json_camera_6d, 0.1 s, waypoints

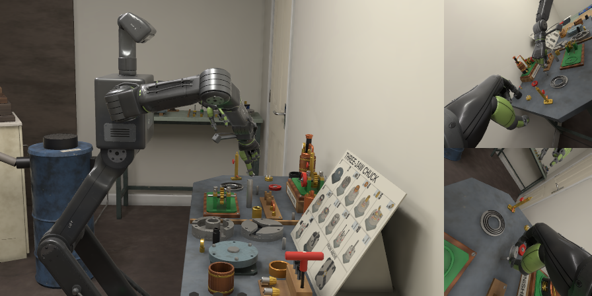R 106 86 1796, 26 94 21, -2 -21 98, 16, tips 15 25 124, 15 67 125, 6 45 63, -10 42 56, -22 42 51. L -6 -96 2091, 26 96 -10, -64 25 73, 35, tips 15 -13 125, 15 -81 126, 6 -43 74, -10 -40 66, -21 -39 60. Base. Camera 546, 3 -98 -21
{"right": {"position": [0.106, 0.086, 1.796], "rotation": [-0.966, 0.257, 0.033, -0.022, -0.209, 0.978], "gripper": 0.016, "thumb": [0.015, 0.025, 0.124], "index": [0.015, 0.067, 0.125], "middle": [0.006, 0.045, 0.063], "ring": [-0.010, 0.042, 0.056], "little": [-0.022, 0.042, 0.051]}, "left": {"position": [-0.006, -0.096, 2.091], "rotation": [-0.723, 0.120, -0.680, -0.641, 0.250, 0.725], "gripper": 0.035, "thumb": [0.015, -0.013, 0.125], "index": [0.015, -0.081, 0.126], "middle": [0.006, -0.043, 0.074], "ring": [-0.010, -0.040, 0.066], "little": [-0.021, -0.039, 0.060]}, "base": [0.000, 0.000, 0.000]}

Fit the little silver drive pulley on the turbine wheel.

{"right": {"position": [0.104, 0.085, 1.777], "rotation": [-0.967, 0.252, 0.025, -0.029, -0.206, 0.978], "gripper": 0.001, "thumb": [0.015, 0.034, 0.122], "index": [0.016, 0.058, 0.124], "middle": [0.006, 0.044, 0.063], "ring": [-0.011, 0.043, 0.056], "little": [-0.021, 0.041, 0.051]}, "left": {"position": [-0.006, -0.096, 2.088], "rotation": [-0.723, 0.122, -0.680, -0.641, 0.248, 0.727], "gripper": 0.034, "thumb": [0.015, -0.012, 0.125], "index": [0.015, -0.081, 0.126], "middle": [0.006, -0.043, 0.074], "ring": [-0.010, -0.040, 0.066], "little": [-0.021, -0.039, 0.060]}, "base": [-0.001, -0.001, 0.000]}
